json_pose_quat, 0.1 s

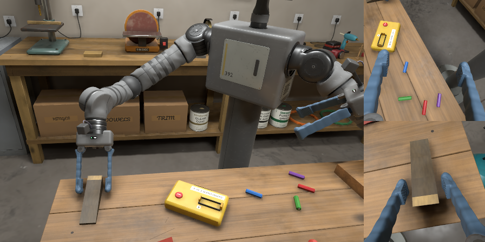R 719 -127 23, 47 44 -76, 69 -73 0, 62. L 341 292 242, 20 -74 -65, -97 -23 -4, 124. Camera 1045 391 582, -71 -50 -50, -60 80 6
{"right": {"position": [0.719, -0.127, 0.023], "rotation": [0.127, -0.872, -0.346, -0.323], "gripper": 0.062}, "left": {"position": [0.341, 0.292, 0.242], "rotation": [0.245, 0.706, -0.569, 0.342], "gripper": 0.124}}

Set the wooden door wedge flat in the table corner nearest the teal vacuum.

{"right": {"position": [0.718, -0.127, 0.025]}}
